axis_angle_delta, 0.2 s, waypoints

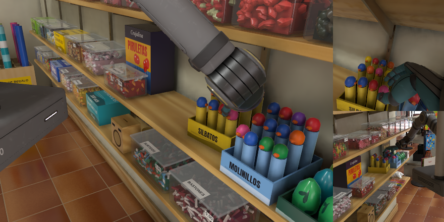R 552 183 790, -30 54 -78, 71 67 19, 28, tips 13 19 105, 18 60 106, 3 59 105. Camera 528 -386 1025, -18 90 -40, 98 21 2

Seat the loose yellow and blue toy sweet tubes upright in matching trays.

position: -0.1 -0.4 1.4; rotation: 0.93 -0.37 0.00 1.3; gripper: 2.9; thumb: 0.0 0.0 0.0; index: 0.0 -0.1 0.0; middle: 0.0 0.0 0.0
